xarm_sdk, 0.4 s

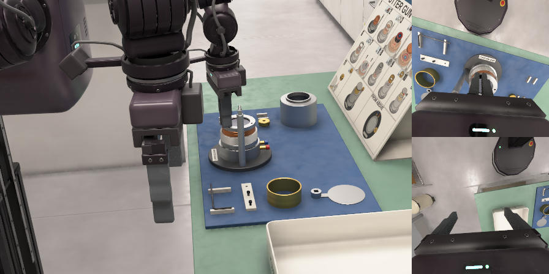R 336 -466 314, 0 0 -100, 0 100 0, 110. L 384 134 109, 0 0 -100, -26 96 0, 5. Base. Camera 426 -1080 672, -6 89 -44, 100 4 -7
right.set_servo_cartesian([336.1, -466.2, 314.1, 179.9, -0.2, -180.0])
right.set_gripper_position(850)
left.set_servo_cartesian([383.8, 134.3, 108.9, -179.8, 0.1, -164.7])
left.set_gripper_position(40)
base.move(0.0, 0.0, 0.0)

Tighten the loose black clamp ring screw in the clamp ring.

right.set_servo_cartesian([335.8, -466.4, 314.1, 179.9, -0.1, -180.0])
left.set_servo_cartesian([384.2, 134.5, 110.4, -180.0, 0.0, -164.9])
left.set_gripper_position(156)
